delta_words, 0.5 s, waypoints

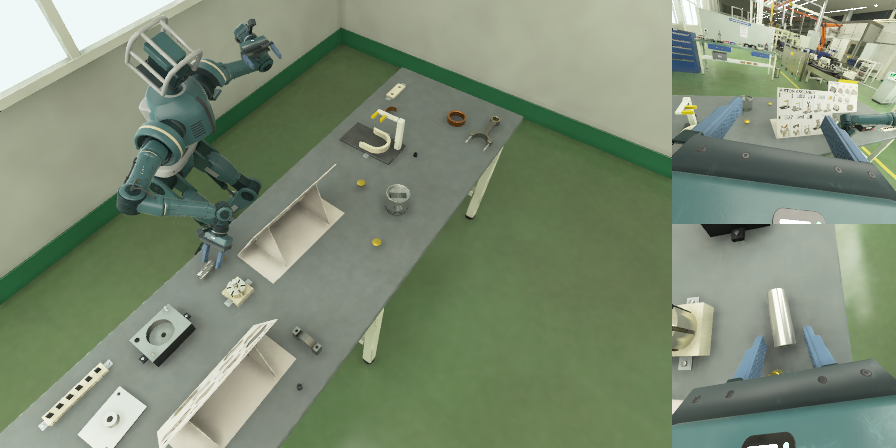R -484 1388 835, -30 78 -55, -88 0 47, 52. L -290 993 1524, 52 7 -85, -85 3 -52, 110. Base. Camera 1409, -1 81 59, 100 1 0

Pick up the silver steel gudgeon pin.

R down 2 tipaway 0 close 31 L right 0
